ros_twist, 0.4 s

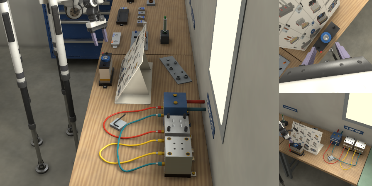R 322 -353 223, 11 -34 -93, -87 -48 8, 64. Base. Camera -67 -2181 1230, 25 76 -59, 95 -32 -1

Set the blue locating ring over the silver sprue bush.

twist: {linear: {x: -0.011, y: 0.031, z: 0.055}, angular: {x: 0.02, y: 0.06, z: -0.01}}
gripper: {position: 0.064}
cmd_vel: {linear: {x: 0.000, y: 0.000}, angular: {z: 0.000}}
